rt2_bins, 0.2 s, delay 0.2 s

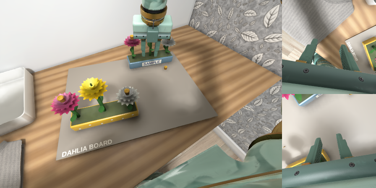R 529 -214 967, 13 -5 -99, -41 -91 0, 34. L 340 343 1031, 0 0 -100, 61 -79 0, 52. Base. Head -24 54. Camera 194 -30 1227, 54 -24 -81, -41 -91 0

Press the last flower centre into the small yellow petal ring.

0 142 94 120 129 126 130 190 128 128 128 128 128 128 135 128 128 128 128 128
